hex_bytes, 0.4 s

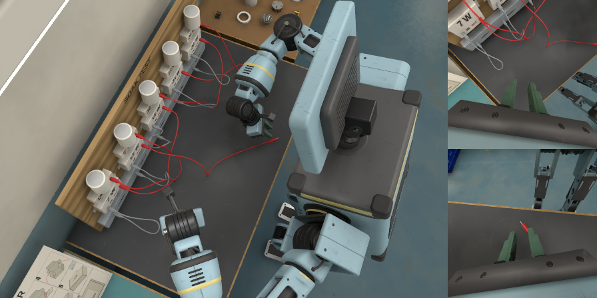R 183 1370 608, 56 83 -4, -7 0 -100, 24. L -106 1150 239, -10 95 30, 97 3 23, 24. Base. Camera 1446, 1 93 36, 100 -1 0

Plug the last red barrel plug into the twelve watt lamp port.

7AE89389D929856656C807D07F07D47D67F881DC81800800800
